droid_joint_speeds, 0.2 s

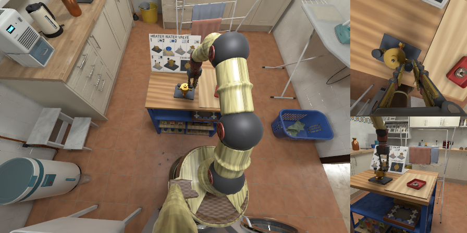R joints -5 32 29 77 0 41 167, 677 60 119, 1 0 -100, 32 -95 0, 29. Torso joints 308. Camera 40 192 956, 41 0 -91, 0 -100 0

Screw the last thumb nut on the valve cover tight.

[0.00, 0.00, 0.00, 0.00, 0.00, 0.00, 0.00, 0.70, 0.000]
